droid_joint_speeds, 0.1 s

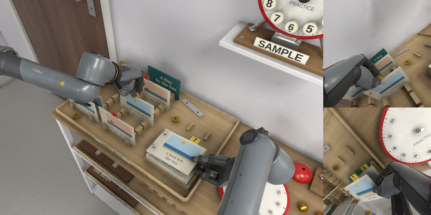R joints 40 40 -27 68 92 -94 91, 593 -186 88, -29 93 -21, 5 -20 -98, 0, tips 16 40 123, 24 54 125, 6 54 124, -14 43 56. L joints 54 50 -69 107 25 -73 83, 631 106 135, 10 2 -99, -99 -11 -10, 0, tips 16 -42 123, 24 -54 124, 6 -55 124, -14 -43 56. Torso joints 637. Base. Camera 252 -340 727, 50 43 -75, 67 -74 2

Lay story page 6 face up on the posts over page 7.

[0.02, 0.08, -0.10, 0.19, -0.09, 0.02, 0.19, 1.00, 0.000, 0.000, 0.000, 0.000, 0.000, 0.000, 0.000, 0.000, 0.000, 0.000, 0.000, 0.000, 0.28, 0.11, 0.19, 0.10, 0.50, -0.21, -0.21, 1.00, 0.000, 0.000, 0.000, 0.000, 0.000, 0.000, 0.000, 0.000, 0.000, 0.000, 0.000, 0.000, -0.017, 0.000, 0.000, 0.00]
